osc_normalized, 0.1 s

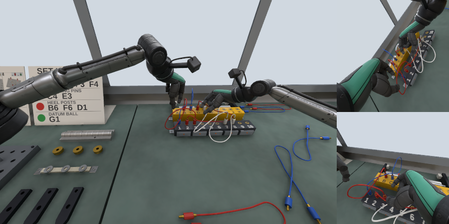R 635 -188 133, 0 61 -79, 100 0 0, 18, tips 15 23 124, 15 70 125, 6 44 73, -10 40 67, -22 39 59. L 589 -56 193, -1 -3 -100, -84 55 -1, 17, tips 15 -24 125, 15 -69 126, 7 -43 74, -10 -40 66, -21 -40 59. Base. Camera 190 -4 432, 82 -4 -58, -4 -100 1

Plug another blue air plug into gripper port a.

[-0.013, -0.038, 0.080, -0.145, 0.002, 0.005, 0.64, 0.000, 0.000, 0.000, 0.000, 0.000, 0.000, 0.000, 0.000, 0.000, 0.000, 0.000, 0.000, 0.000, 0.000, 0.000, -0.030, -0.045, 0.000, 0.059, -0.058, -0.167, 0.65, 0.000, 0.000, 0.000, 0.000, 0.000, 0.000, 0.000, 0.000, 0.000, 0.000, 0.000, 0.000, 0.000, 0.000, 0.000, 0.000, 0.000, 0.000]
